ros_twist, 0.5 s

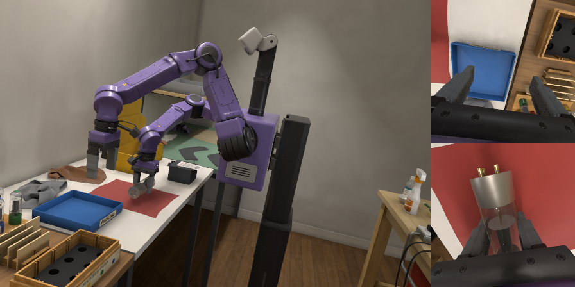R 420 116 43, 0 0 -100, 100 -3 0, 46. L 428 422 200, 0 0 -100, 0 100 0, 94. Base. Camera -79 1309 554, 19 -96 -22, -96 -23 17

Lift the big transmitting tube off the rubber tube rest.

right_twist: {linear: {x: 0.001, y: 0.001, z: -0.026}, angular: {x: 0.00, y: 0.00, z: 0.00}}
right_gripper: {position: 0.042}
left_twist: {linear: {x: 0.000, y: 0.000, z: 0.000}, angular: {x: 0.00, y: 0.00, z: 0.00}}
left_gripper: {position: 0.094}
cmd_vel: {linear: {x: 0.000, y: 0.000}, angular: {z: 0.000}}
